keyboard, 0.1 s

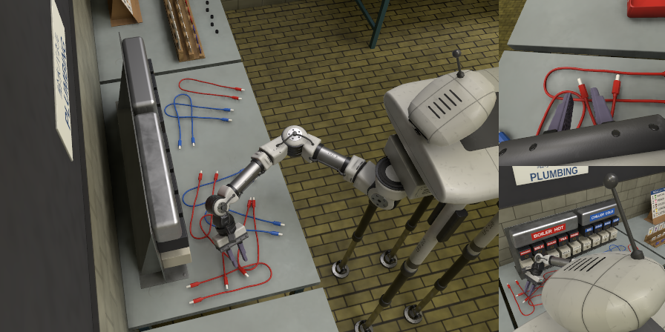R 8 1574 696, 35 77 -53, -83 -1 -56, 30. Base. Camera 1640, 2 82 57, 100 -3 0

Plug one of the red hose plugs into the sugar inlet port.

> d2 f8 s4 k3 q2 l2 x6
